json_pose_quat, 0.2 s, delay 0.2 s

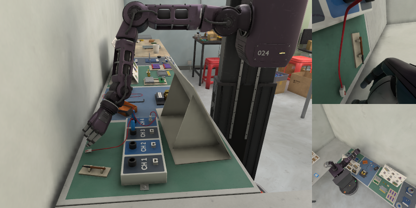R 297 -616 44, 6 -64 -77, 99 12 -2, 13, tips 13 21 105, 13 58 105, 5 37 63, -8 34 56, -18 33 50. Base. Camera 897 -346 460, -91 -7 -41, -7 100 0
{"arm": {"position": [0.297, -0.616, 0.044], "rotation": [0.250, 0.620, 0.706, -0.234], "gripper": 0.013, "thumb": [0.013, 0.021, 0.105], "index": [0.013, 0.058, 0.105], "middle": [0.005, 0.037, 0.063], "ring": [-0.008, 0.034, 0.056], "little": [-0.018, 0.033, 0.050]}, "base": [0.000, 0.000, 0.000]}

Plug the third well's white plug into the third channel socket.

{"arm": {"position": [0.298, -0.616, 0.012], "rotation": [0.252, 0.625, 0.702, -0.232], "gripper": 0.014, "index": [0.012, 0.057, 0.105]}}
